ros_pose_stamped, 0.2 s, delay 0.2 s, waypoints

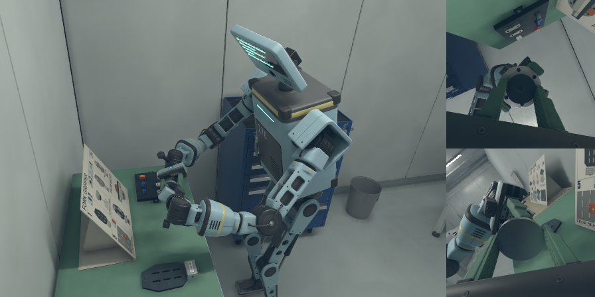R 533 90 165, 26 97 1, 89 -23 -39, 62. L 538 114 168, -6 -95 -29, 77 -23 60, 38. Camera 734 1199 1008, -30 -81 -51, -95 31 6
right_pose: {position: {x: 0.5335, y: 0.0904, z: 0.1648}, orientation: {x: -0.631, y: -0.309, z: -0.466, w: 0.538}}
right_gripper: {position: 0.0615}
left_pose: {position: {x: 0.5375, y: 0.1139, z: 0.1684}, orientation: {x: 0.736, y: 0.325, z: -0.272, w: 0.528}}
left_gripper: {position: 0.0383}

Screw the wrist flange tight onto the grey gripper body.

right_pose: {position: {x: 0.5333, y: 0.0902, z: 0.1652}, orientation: {x: -0.631, y: -0.310, z: -0.466, w: 0.538}}
right_gripper: {position: 0.0516}
left_pose: {position: {x: 0.5379, y: 0.1138, z: 0.1690}, orientation: {x: 0.735, y: 0.326, z: -0.271, w: 0.529}}
left_gripper: {position: 0.0580}
